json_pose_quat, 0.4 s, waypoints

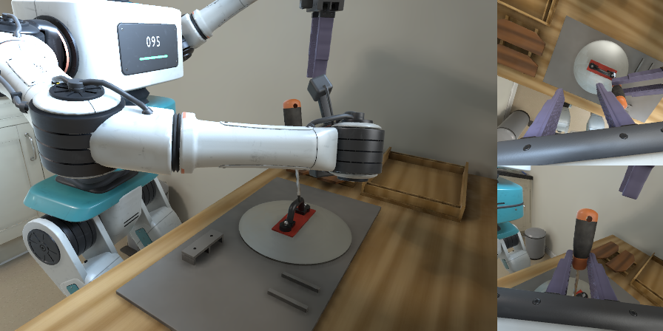R 479 -30 210, -44 84 -30, 87 49 10, 27. L 487 79 329, 0 0 -100, 34 -94 0, 60. Base. Camera 600 -634 416, -31 87 -39, 94 35 3
{"right": {"position": [0.479, -0.030, 0.210], "rotation": [0.490, -0.379, -0.711, -0.333], "gripper": 0.027}, "left": {"position": [0.487, 0.079, 0.329], "rotation": [0.002, -0.985, -0.172, 0.002], "gripper": 0.060}, "base": [0.000, 0.000, 0.000]}

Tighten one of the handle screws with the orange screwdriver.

{"right": {"position": [0.500, 0.027, 0.221], "rotation": [0.559, -0.416, -0.603, -0.388], "gripper": 0.000}, "left": {"position": [0.500, 0.035, 0.332], "rotation": [0.000, -0.985, -0.172, 0.000]}}
